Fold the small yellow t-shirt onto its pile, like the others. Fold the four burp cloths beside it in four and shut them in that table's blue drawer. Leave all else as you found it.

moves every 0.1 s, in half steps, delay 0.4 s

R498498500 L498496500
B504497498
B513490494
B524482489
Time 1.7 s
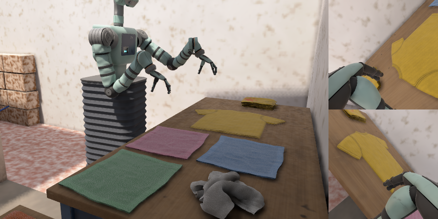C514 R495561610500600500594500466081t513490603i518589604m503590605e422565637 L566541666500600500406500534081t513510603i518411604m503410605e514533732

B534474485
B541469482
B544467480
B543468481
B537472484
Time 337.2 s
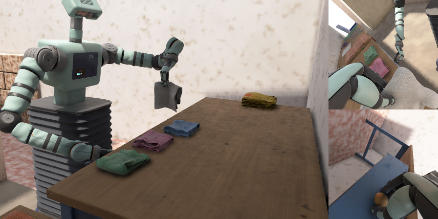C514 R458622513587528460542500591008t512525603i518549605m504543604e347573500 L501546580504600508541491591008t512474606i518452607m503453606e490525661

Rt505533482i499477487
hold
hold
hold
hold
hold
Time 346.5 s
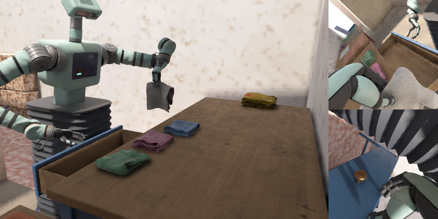C514 R402606533587528460542500591040t513513604i518566605m504566605e300547514 L490547579504600508542491590008t512474606i518452607m503453606e490526662

R523476453505506511500 L450514492
R535476452506508517500 L450516492
R542476452509508520500 L452518489
R546478455511508520500 L458520490e496526483
R550476461511510520500 L464522488
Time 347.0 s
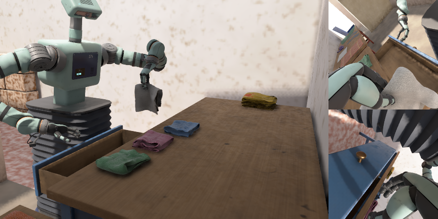C514 R401598521585533460543500590040t513513604i518566605m504566605e300535505 L477549576504600508542491590008t512474606i518452607m503453606e489527661

R550472469512510522500 L470522489
R548470478511510520500e528538489 L477520489498500500500
R546470480511510520500e535540485 L481520490
R546470480514510521500e548528471 L483522490
R547470482516510523500e561510458 L485524489
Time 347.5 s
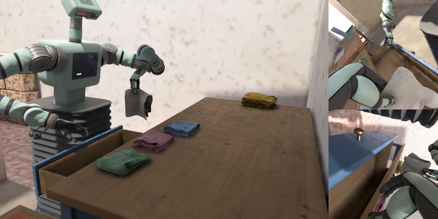C514 R415592507573554458551500586040t513513604i518566605m504566605e306534498 L464556573504600508542491590008t512474606i518452607m503453606e489533657

R549470481516512523500 L485526489
R549470481516512523500 L485526489
R549466481519512524500 L487526491
R549466481519514524500 L490528492
R547466482520514524500 L490528492
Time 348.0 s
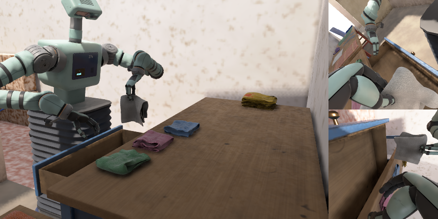C514 R428585501555573460559500581040t513513604i518566605m504566605e318541490 L459563569504600508542491590008t512474606i518452607m503453606e487538653

R542468485520512522500 L492524494
R536472489517512518500 L493520496
R529478491514510513500 L496516499
R519482495510506508500 L498510500
R508488500
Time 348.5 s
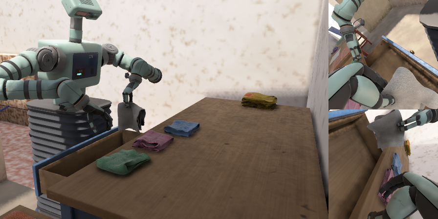C514 R441578495532590470569500573040t513513604i518566605m504566605e339534477 L456571566503600508542491590008t512474606i518452607m503453606e484544651

L499498502
R499498502500500500500
R499498502
hold
hold
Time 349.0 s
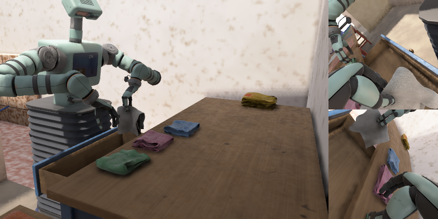C514 R446574494521595477573500568040t513513604i518566605m504566605e349531474 L456575565504600508542492590008t512474606i518452607m503453606e483547650

hold
R499496502
hold
hold
hold
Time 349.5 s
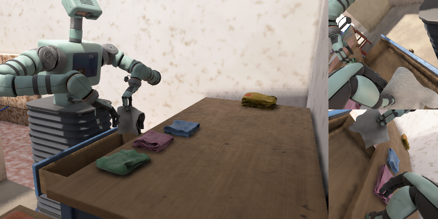C514 R446574494521595478573500568040t513513604i518566605m504566605e349532474 L456575565504600508542492590008t512474606i518452607m503453606e483547650

hold
hold
hold
hold
hold
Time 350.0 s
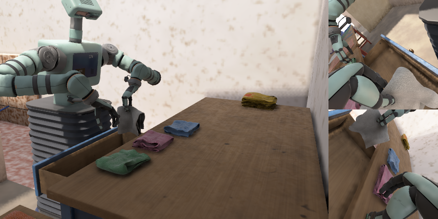C514 R446574494521595478573500568040t513513604i518566605m504566605e349531474 L456575565504600508542492590008t512474606i518452607m503453606e483547650

hold
L500506506
L502516510
L505524511
L507530511
L506532509e485526512
L506534509e484528510
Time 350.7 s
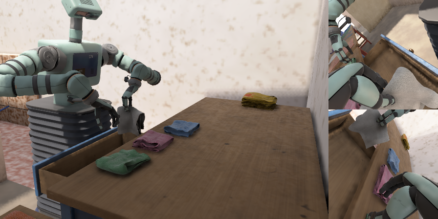C514 R446574494521595478573500568040t513513604i518566605m504566605e349531474 L456576565504600508542492590008t512474606i518452607m503453606e483548651

L504534507e485524508
L503534503e485522506
L500534502
L500534500
L500534498
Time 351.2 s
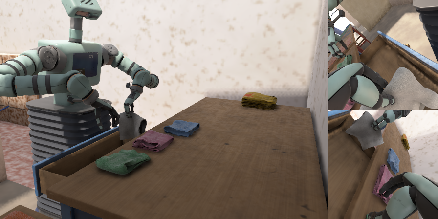C514 R446574494521595478573500568040t513513604i518566605m504566605e349532474 L458585567503600508542492590008t512474606i518452607m503453606e479554654

L497534495
L496532491
L493528489
L492524484501500498500
L488524478
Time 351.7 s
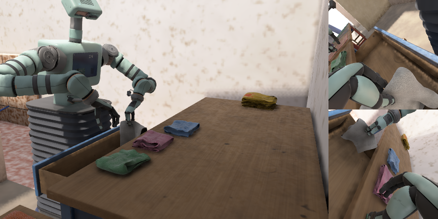C514 R446574494521595478573500568040t513513604i518566605m504566605e349531474 L458595567503600508542492590008t512474606i518452607m503453606e475560655

L488522476501500498500
L486522477
L486522477502500500500
L488522478m500503500
L488522478501500498500
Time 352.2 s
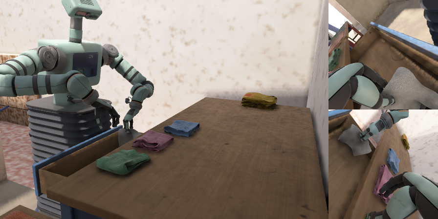C514 R446574494521595478573500568040t513513604i518566605m504566605e349531474 L457604562504600509542490590008t512474606i518452607m503453606e472564651

L488524478503500497500
L488522476
L486522477502498500500i500505499
L488524478501498498500
L489524480501500498500
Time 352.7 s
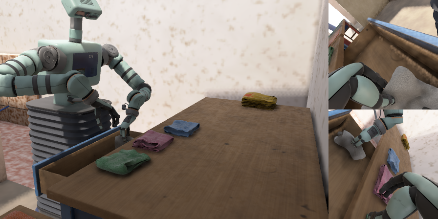C514 R446574494521595478573500568040t513513604i518566605m504566605e349531474 L453611555505599511542488590008t512474606i518453606m503454606e468566643

L488522478m501503499
L488522478504500499500
L488522478503500497500
L488522478503500497500
L489520480
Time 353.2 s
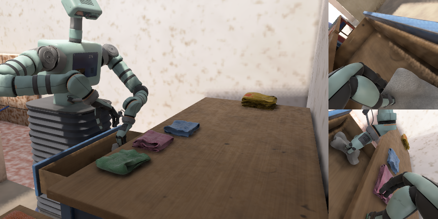C514 R446574494521595478573500568040t513513604i518566605m504566605e350531474 L450619549506599514542485590008t512474606i518453607m503454606e464568635

L489516482501500498500
L491512488501500498500
L494508493502500500500
L497504497
hold
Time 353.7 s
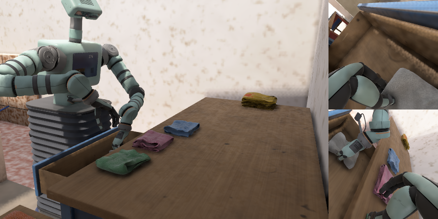C514 R446574494521595478573500568040t513513604i518566605m504566605e350531474 L447626542508598517541481589008t512474606i518453607m504454607e459569627

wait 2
L499498502t500495499i500502499m500501499
Lt500502499i500494500m499492499
Lt500509499i500485499m500487499
Lt501511499i499484499m500484499
Lt501512499i499486498m500487499
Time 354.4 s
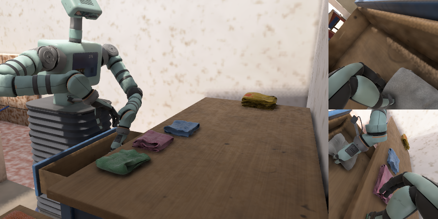C514 R446574494521595478573500568040t513513604i518566605m504566605e350532474 L446628540508598519541479589008t512474606i518453607m504454607e457569623

Lt501510499i499493499
Lt500507499
Lt500505499m500499500
hold
Lt500499500i500501500
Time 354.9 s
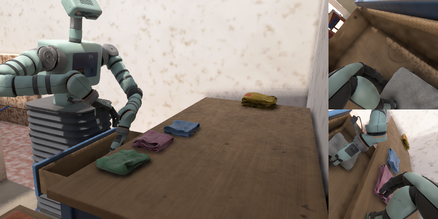C514 R446574494521595478573500568040t513513604i518566605m504566605e350532474 L446628540508598519541479589029t513482605i518439606m504440606e457569623

Lt500497501
Lt500496501
L498494499
L496492493496500501500
L493490487492500502500
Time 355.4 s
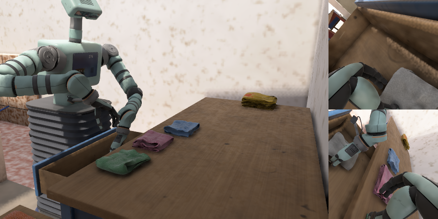C514 R446574494521595478573500568040t513513604i518566605m504566605e350532474 L446628540508598519541479589042t513489604i517435605m503435605e457569623

L490488484491500504500
L489488482491500504500
L489488480490500502500
L489486480490500502500
L489486482491500504500
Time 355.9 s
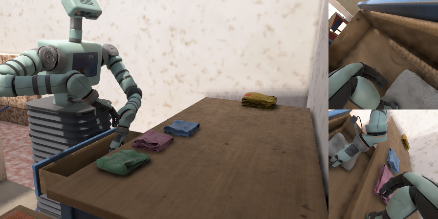C514 R446574494521595478573500568040t513513604i518566605m504566605e350532474 L445627537507599515542483589038t513486604i517436605m503435605e457569623

L492488485493500504500
L493490489493500504500
L497482495
L500468500496500501500
L501452506494500501500
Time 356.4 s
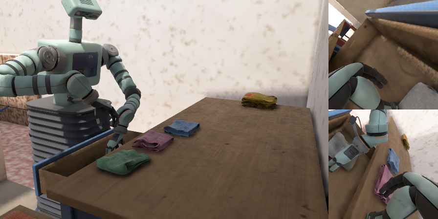C514 R446574494521595478573500568040t513513604i518566605m504566605e350532474 L442625532504600508542491590038t513486604i517436605m503435605e455569621

L504438507495500503500
L506432509495500503500
L507432511494500501500e519490512
L510436514496500501500e520490514
L513438519497500503500
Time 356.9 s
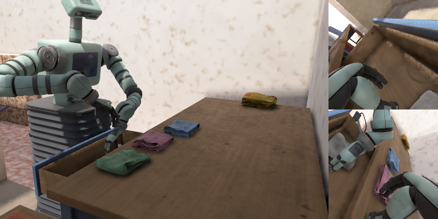C514 R446574494521595478573500568040t513513604i518566605m504566605e350532474 L442616530501600502542498591038t513486604i517436605m503435605e457568622

L515438527497500503500
L521440534496500501500
L522446538496500501500
L521452536499500502500
L518462530
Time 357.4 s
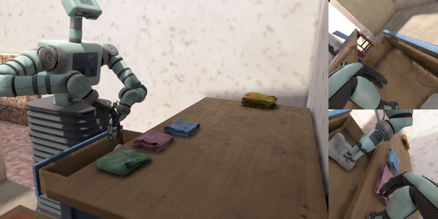C514 R446574494521595478573500568040t513513604i518566605m504566605e350532474 L445599534499600498542502591038t513486604i517436605m503435605e464565626

L515472525
L508482516498500500500
hold
hold
L501496504
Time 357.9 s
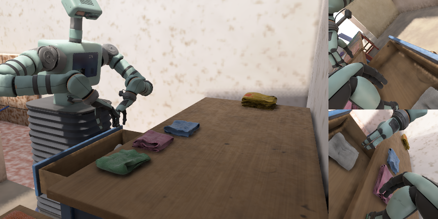C514 R446574494521595478573500568040t513513604i518566605m504566605e349532474 L451586542498600496542505591038t513486604i517436605m503435605e471560634

R506496507500498502500t500502500i500498500 L513492509
R514496513500496502500t501509499i500494499m500498500 L526486514
R521496517501494504500t500503500i500498500m499500500 L542480520498498500500
R526496520501492506500t500499500i500501500m500499500 L554478526
R528496522503492505500 L556478527499498502500
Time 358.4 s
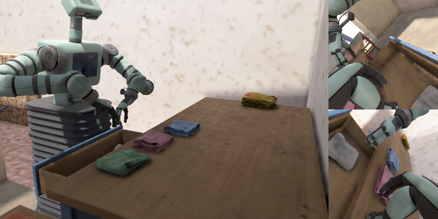C514 R446574494521595478573500568040t513513604i518566605m504566605e349532474 L452585544498600495542505591038t513486604i517436605m503435605e473560636

R531496523503492505500 L556478527497498503500e510490524
R531496523501492506500 L556480525e507492521
R531496523501492506500 L556484525
R533496525502492508500 L556486525498498500500
R535496524502492508500 L558488525
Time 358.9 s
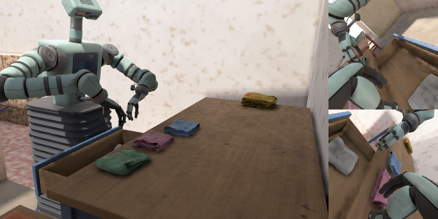C514 R453574498518597481568502573037t513515604i518564605m504565605e359534474 L465580549497600493541507591038t513486604i517436605m503435605e477556642

R537496524501492506500 L560492524498498500500
R537496524501492506500 L560494524496498501500
R539496525502490508500 L560496526
R542498527501490510500 L561498528498498499500
R546500527501490510500 L563498529496496499500
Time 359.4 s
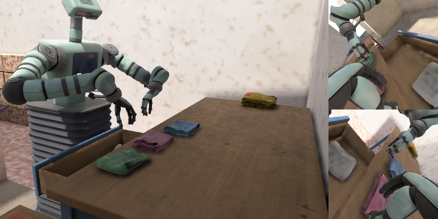C514 R462574504513598484563504578038t513514604i518564605m504565605e373537475 L480577555496600492540509591038t513486604i517436605m503435605e480553648

R549502529501490510500 L566500533
R549504529499488513500 L566502533498498500500
R551506528499488511500 L563502529498498500500
R551508528498490509500 L562504524498498500500
R546508527498492509500 L560504518498498500500
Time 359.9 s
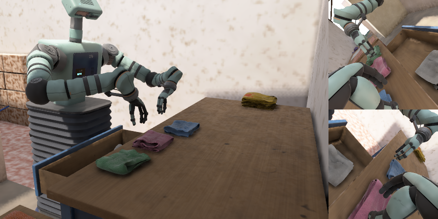C514 R475575511505599487554508584038t513514604i518564605m504565605e390538479 L499577563495599488537513592038t513486604i517436605m503435605e481550652

R544510526498494507500 L554506511498498499500
R539514525499496504500 L550508504
R531516523499496502500 L541510498
R521516519 L531514490
R514518513 L520516491
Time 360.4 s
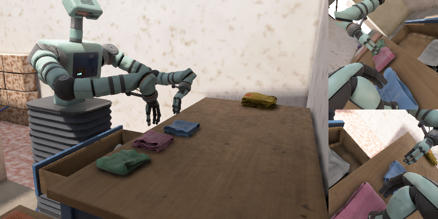C514 R489578519495599486544515589038t513514604i518564605m504565605e410536490 L517578569494599486536515592038t513486604i517436605m503435605e483547651

R508516508 L513516493
R501508506 L505508497
R499500502
hold
hold
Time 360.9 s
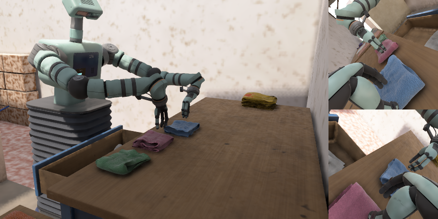C514 R496583524493599485541516590038t513514604i518564605m504565605e419537499 L527583567494599485536516592038t513486604i517436605m503435605e484542641

hold
hold
L496496499
R496496501
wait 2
R497506495500504500500 L497504497500502500500
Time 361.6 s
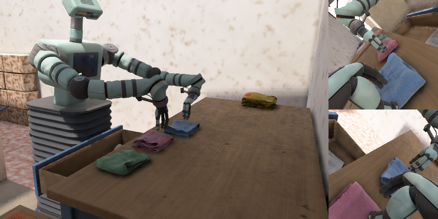C514 R497584524494599485542516590038t513514604i518564605m504565605e420538500 L528584567495599485536515592038t513486604i517436605m503435605e484542638

R498514490500508500500 L496514491
R498520490 L496518491500502500500
R497522495 L495520495
R498520499 L496520499
R498518500 L497518503
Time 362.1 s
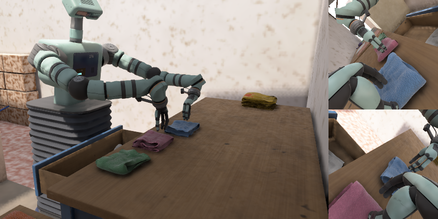C514 R496585523493599486543516589038t513514604i518564605m504565605e419538500 L528585566494599485536516592038t513486604i517436605m503435605e484541637

R496514501 L495514503
R496512501 L495512503
R498510500 L497508503
R498506500 L494504501i501500500m500501500
L494504501
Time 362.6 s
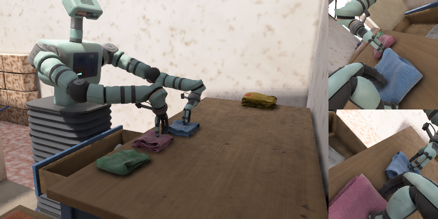C514 R496592522493599486545516588038t513514604i518564605m504565605e419541501 L528592565494599485537516592038t513486604i517436605m503435605e482541632

R498502500
Li501499500
hold
Rt501503500i500498500m500498500 Lt500498500i500502500m500503500
Rt501508500i500492500m500492500 Lt500492500i500508500m500508500
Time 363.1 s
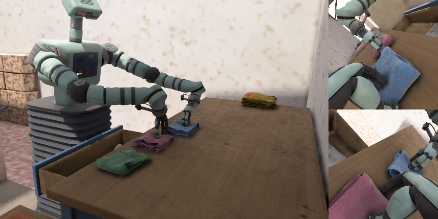C514 R496593522493599485545516588038t512514604i518564605m504565605e419542502 L528594564494599485537516592038t513486604i518436605m503435605e482541630

Rt500512500i500489500m500489500 Lt500488500i500511500m500511500
Ri500489500m500489500 Lt500488500i500511500m500512500
Rt500499500i500490500m500489500 Lt500488500i500512500m500498500
Rt502517496i500491498m500496499 Lt500492498i500506499m500504499
Rt504533488i499483493m500492496 Lt502476491i499517494m500511497
Rt506544480i499478488m500489494 Lt505464480i499527487m501518494
Lt505463479i499528487m501518494
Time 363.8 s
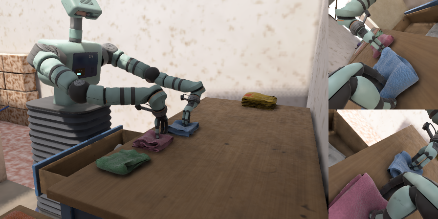C514 R496593522493599485545516588026t512517605i518555605m504556605e419542502 L528593564494599485537516591024t513478605i518442606m503441606e482541630

Rt505534482i499481490m500492497 Lt505466480
Rt505534481i499480490m500492497
Rt505535481i499479489m501491497 Lt507465479i500525488
Rt505536480i498478488m501490496 Li499526488m500513495
Rm501490496
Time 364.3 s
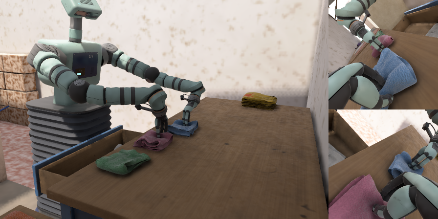C514 R496593522493599485545516588007t513527603i517546603m504547602e419542502 L528593564494599485537516591012t512471603i517447605m504446604e482541630

Rt504534482i498478489
Rt504532484i498480490m500491496 Lt507465479i498526487m499514494
Rt503530486i498481492m500492497 Lt507466481i498525488
Rt503528488i498483492 Lt507467482i498524489m500513495
Rt502526489i498484493m499493497 Lt507468483
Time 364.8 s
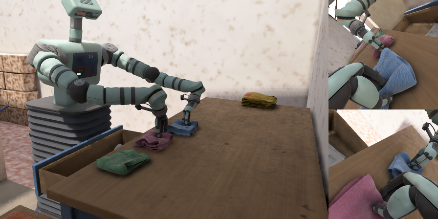C514 R496593522493599485545516588006t513528603i518547604m504547603e419542502 L528593564494599485537516591009t511470603i518448605m504448604e482541630

Rt502524491i498486494m499494498 Lt507469485i499522490m501512496
Rt501521493i497488495 Lt506471486m500511496
Rt501519494i497490496m500495498 Lt506473487i499520491
Rt501517495i497491497m500496499 Lt505474488i499519492m500510496
Rt501514496i499492497 Lt505477490i500517493
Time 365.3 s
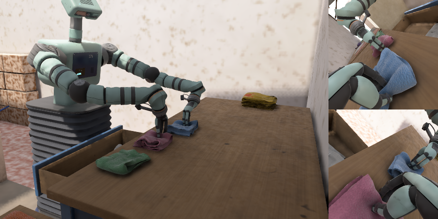C514 R496593522493599485545516588007t514527604i519546605m504546604e419542502 L528593564494599485537516591009t510470604i518449605m504449605e482541630

R498500499t501512497i500493498m500497499 L499500504t505478491i500517494m501509497
R497492497t501511497 L497490503i498515494
R497480497t501510497i500495498m500498499 L496478501t504479492
R497466497t501509498 L496466499m500508497
R493458496t500507498i500496499 L492460500t504480493i499513495m500507497
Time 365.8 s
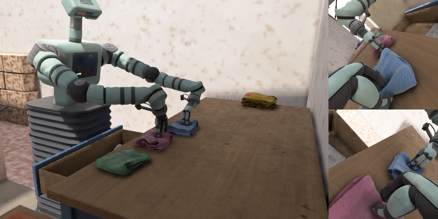C514 R496593522493599485545516588008t513526605i517547605m503547605e419542502 L528593564494599485537516591009t511471604i519450605m503449605e482541630

R490458494502500500500 L489458499t504481493
R490460492 L489458497
R489460490502500500500 L490460494502500500500t504482494i499512496
R489464490504500499500 L488464493504500499500
R489470488t500507499i500497499m500498500 L488468493
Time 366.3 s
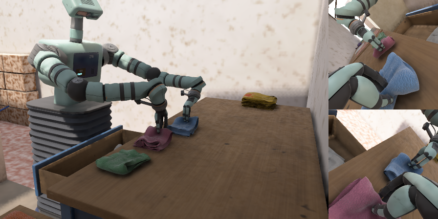C514 R496586521493599486545516588009t513526605i518547605m503547605e418539499 L528586564494599486537515592010t510472605i518450605m503449605e483541634

R489476490502500500500 L490474494502500500500t504482494m500506498
R490480492 L491480496t504483494i500511496
R493486496502500500500 L494486500t504484495i500510496
Lm500505498
Rt500506499 Lt503485496i499509497
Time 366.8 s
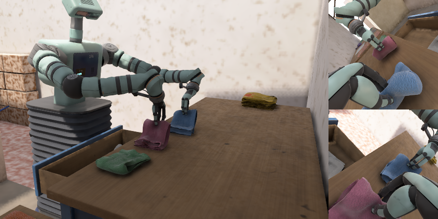C514 R494578518494599488545514588009t513526605i518547606m503547605e416536495 L526578562495599488537513592010t510472605i517450606m503449605e484539636

Lt503486496
hold
Li499509497
R496494501 L496494501t503488497i500508498m501504499
R495478497 L494478500t503489497i500507498
R492460494 L491462496502500500500
R487446489501500498500 L486450493t502490497
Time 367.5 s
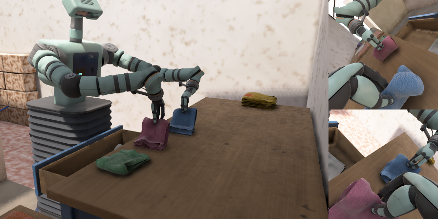C514 R493575517494599489545512588009t513526606i518547606m503548606e415535493 L525575561495599488537513592011t511473605i518450606m503450606e485538636

R482440484 L481442488502500500500t502491498i499506498m500503498
R476444479502500500500 L476446487t502492498i499505498
R471452476502500500500 L472454487m500503499
R465460474 L465462484500500500500
R458464472 L456466480502502500500t502488497i500507498m500504499
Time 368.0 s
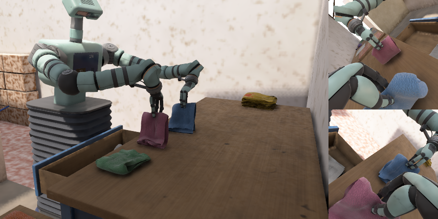C514 R491568515495599490545512589009t513526606i518547606m503548606e413531491 L524568560496599489537512592011t511474605i518450606m504449606e486536636

R449464470502498500500 L446468481t502487497i500508498
R443468469 L439470480
R439474470 L437476481500502500500t502488497i499507498
R438478468502498501500 L437482481t502490497i499506498
R439488470 L437486481t502491498
